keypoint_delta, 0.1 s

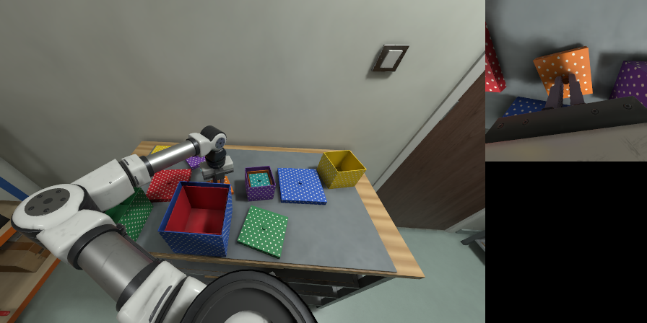R -93 541 433, -1 100 -1, 93 1 37, 12. Base. Camera 587, 0 69 72, 100 0 0

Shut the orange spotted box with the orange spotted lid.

R503459500511500504489500495 B500500500
